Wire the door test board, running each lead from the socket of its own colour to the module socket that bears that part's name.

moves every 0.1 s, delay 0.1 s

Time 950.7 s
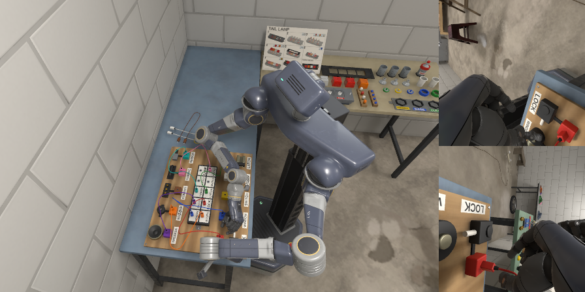C552 R513797366442568456557495418013t515527624i515566626m507543574r490541566l478539559e489772475 L516779340495579562416463540012t515472624i515433625m506457574r490459566l479461560e570706310

R495478527495512488500 L487489515507527511500e492498504
R486486529493516484500 L487489516507526511500
R481490531492518482500 L488490516507526511500
R479492531491518481500 L488490516507527511500
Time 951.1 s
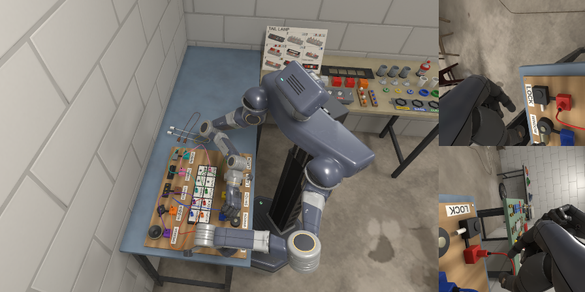C552 R510789378448576460537478410013t515527624i515566626m507543574r490541566l478539559e493774488 L511774346510572569446445564012t515472624i515433625m506457574r490459566l479461560e566705312

R479493531491518480500 L488489516507527512500
R478493532491519480500 L488490516508526512500e493501503
R478493532491519480500 L488490516508526511500e492500504
R477494531492519480500 L488489516507527511500
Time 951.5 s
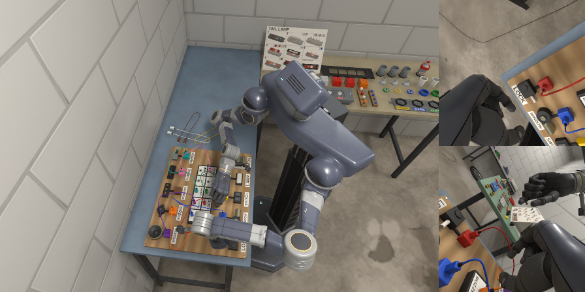C552 R502787390460583462506461408013t515527624i515566626m507543574r490541566l478539559e507775508 L506770352524567570480433571012t515472624i515433625m506457574r490459566l479461560e563706313

R474495530492518480500 L487489516507527511500
R470496528493516479500 L487490516507526511500
R465498525494515477500 L488490516506526512500e492502504
R460500523494514476500 L489490516506527512500e491501505
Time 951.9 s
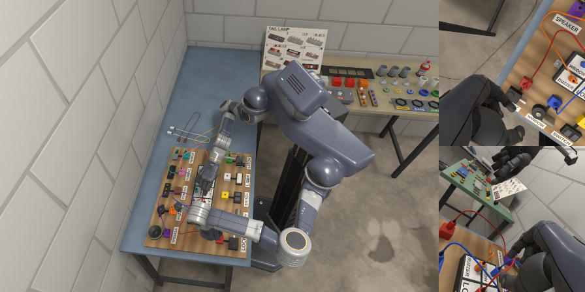C552 R489784405480589459463455419013t515527624i515566626m507543574r490541566l478539559e518770522 L500765360543566562526425561012t515472624i515433625m506457574r490459566l479461560e559708315

R458501522493513476500 L489490516505527512500e491502505
R458500521493513476500 L489490517503526513500e491503505
R460499520493514478500 L490490517502526513500e492501505
R464498519493516481500 L490490516502527513500e492502505
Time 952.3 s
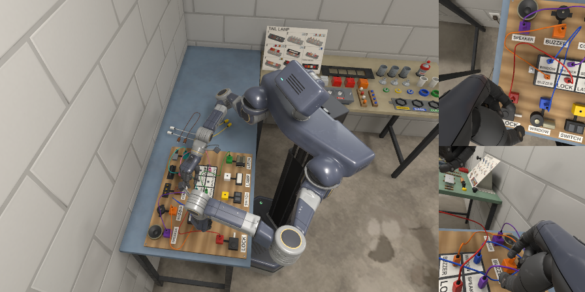C552 R470785414504588452433467434013t515527624i515566626m507543574r490541566l478539559e514758529 L495761367553571546561430539012t515472624i515433625m506457574r490459566l479461560e555708317

R468497517493520484500 L490489516503527513500e494502504
R471496514494524487500 L491490516503526513500
R474496512495526490500 L491490516502526513500
R475495511495526492500 L491490516502527514500
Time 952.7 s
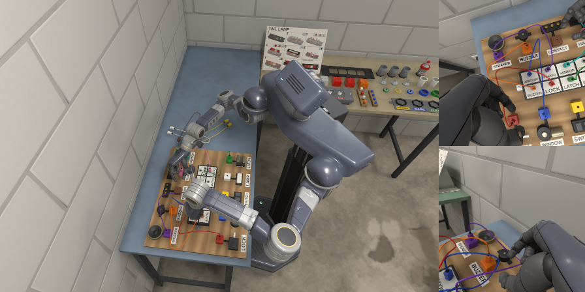C552 R456783421506580441409480463013t515527624i515566626m507543574r490541566l478539559e516760529 L490757373553581527583444506012t515472624i515433625m506457574r490459566l479461560e552709319

R475494511495527492500 L491491516502526514500e494504504
R475495511496527491500 L491491515501525514500e493502505
R476495510496526491500 L489491515498525515500e492502506
R479495509496524493500 L488493515495524517500e494501505
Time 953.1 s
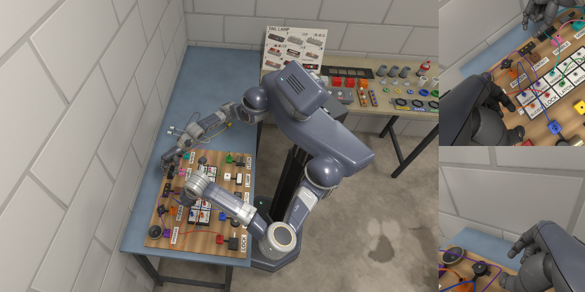C552 R443781426492576435400492503013t515527624i515566626m507543574r490541566l478539559e518772520 L484753380541591508588463470012t515472624i515433625m506457574r490459566l479461560e549710321

R484496507497518495500 L488494515494522518500e495501504
R490496504498511496500 L487494515493521519500e497499503
R497498501499505498500 L487495514492521520500
R500499500500502500500 L488496513492520520500
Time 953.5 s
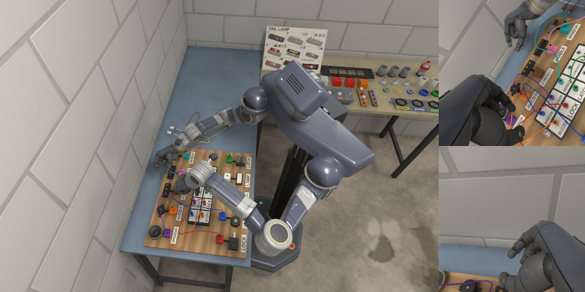C552 R436780429482574435404501527013t515527624i515566626m507543574r490541566l478539559e514776513 L477751386513598488580482443012t515472624i515433625m506457574r490459566l479461560e547710324

L488496513493520520500
L487496513493521520500
L487496513492521520500e499505500
L487496513492521520500
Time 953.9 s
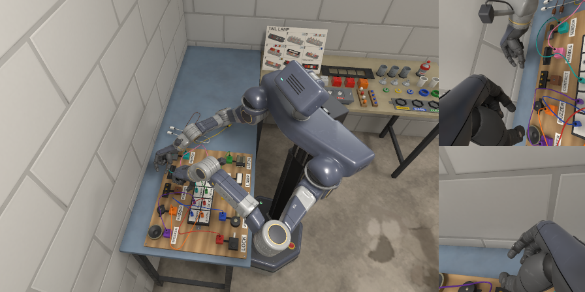C552 R436780429482574435404500528013t515527624i515566626m507543574r490541566l478539559e513776512 L469749391478595478562496421012t515472624i515433625m506457574r490459566l479461560e546712324

L488497511493520519500
L489498510493518517500
L492498507495514513500
L496499505497509508500
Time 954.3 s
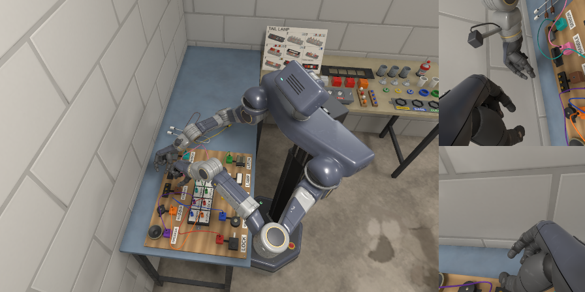C552 R436780429482574435404500528013t515527624i515566626m507543574r490541566l478539559e513776512 L462748396447582479537500407012t515472624i515433625m506457574r490459566l479461560e546716323

R502499500 L498499502499504505500
hold
L502499499500500500500
hold
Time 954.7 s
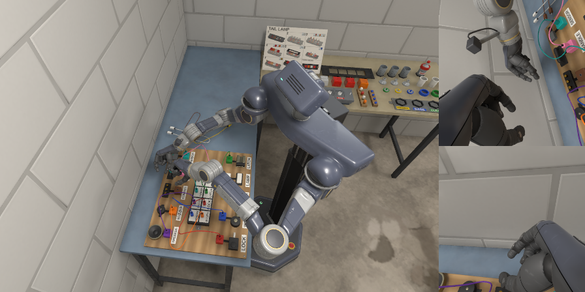C552 R436780429482574435404500528013t515527624i515566626m507543574r490541566l478539559e513776512 L460747397441578481531500405012t515472624i515433625m506457574r490459566l479461560e546719323

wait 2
R502499499 L502500499
L502500498
R502499499
L502499499
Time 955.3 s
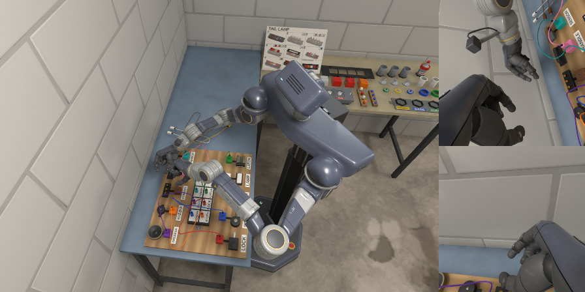C552 R436780428482574435404500528013t515527624i515566626m507543574r490541566l478539559e513776512 L460747397441578481531500405012t515472624i515433625m506457574r490459566l479461560e546719323

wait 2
B499499497
B494495486
B487490471
R502499503 B481486456
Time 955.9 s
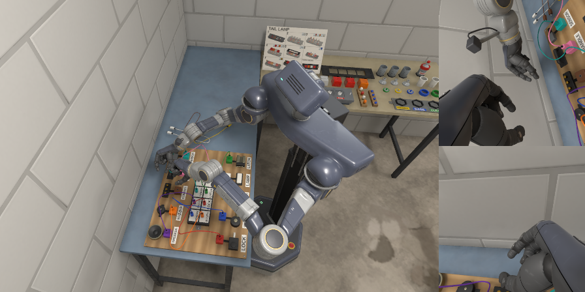C552 R437780431481574436404500529013t515527624i515566626m507543574r490541566l478539559e515776515 L460747399441578482530500405012t515472624i515433625m506457574r490459566l479461560e545719325

B476482444
B472479436
B470479433
B471480434
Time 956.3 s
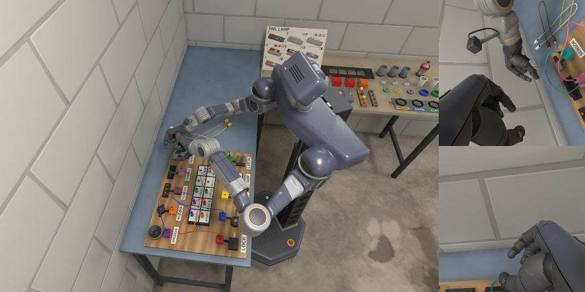C552 R444780468470574440411500545013t515527624i515566626m507543574r490541566l478539559e535776537 L462747433438578492514500401012t515472624i515433625m506457574r490459566l479461560e533718345

B474481439
B478484448
B483488460
B489492475
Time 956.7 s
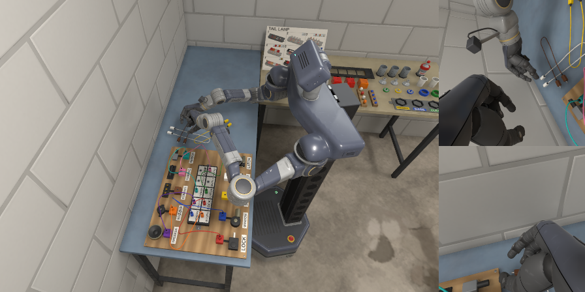C552 R460779508459574446420500560013t515527624i515566626m507543574r490541566l478539559e561776558 L471747470438578503495500400012t515472624i515433625m506457574r490459566l479461560e524719369

B496497490
hold
hold
hold
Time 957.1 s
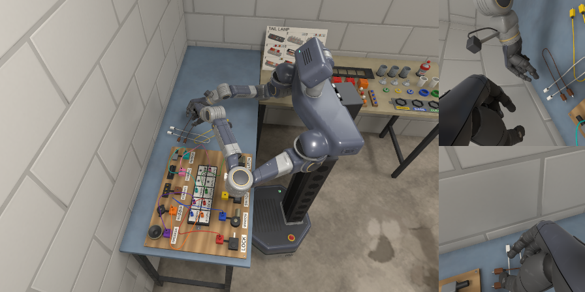C552 R464780516457574448423500564013t515527624i515566626m507543574r490541566l478539559e568776562 L474747478438578506490500400012t515472624i515433625m506457574r490459566l479461560e522719375

hold
R503500502 L504498502
R502508503500496500500 L502499500
R500519505500491500500 L500500498
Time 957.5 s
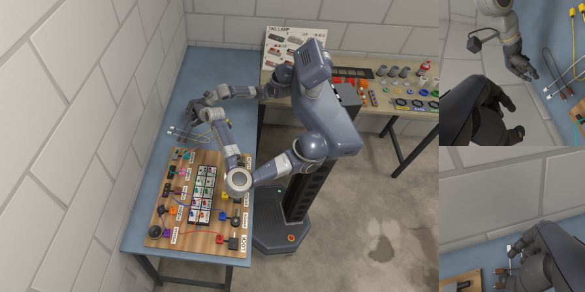C552 R464780516457574448423500564013t515527624i515566626m507543574r490541566l478539559e568776562 L473747477438578506490500400012t515472624i515433625m506457574r490459566l479461560e522718375

R500532508500484500500
R500542510500479500500e516486516
R495542516500479501500
R489538521500482501500
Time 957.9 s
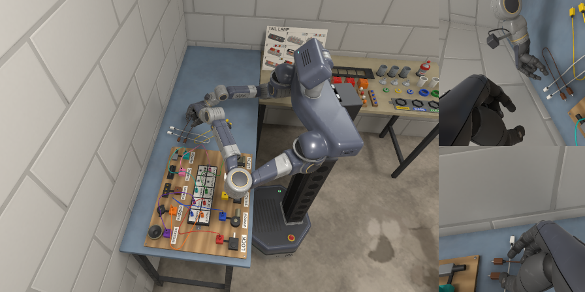C552 R464793519470574440411501545013t515527624i515566626m507543574r490541566l478539559e575774566 L473747477438578506490500400012t515472624i515433625m506457574r490459566l479461560e522719375

R487527520501487501500
R488515514501492500500
R493506506
hold
